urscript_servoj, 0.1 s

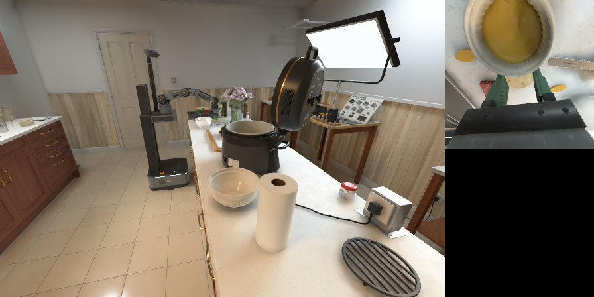R joints 32 67 43 0 70 -37, 595 -335 40, 0 0 -100, 8 -100 0, 46. Torso joints 568. Base. Camera 204 -2320 545, 21 89 -40, 97 -24 -1
servoj([0.5611, 1.1735, 0.7513, 0.0045, 1.2145, -0.6400])
rq_move(129)
set_torso([0.568])
set_base([0.000, 0.000, 0.0000])

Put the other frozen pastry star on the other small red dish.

servoj([0.5605, 1.2000, 0.7420, 0.0046, 1.1975, -0.6519])
set_base([0.000, 0.000, 0.0005])
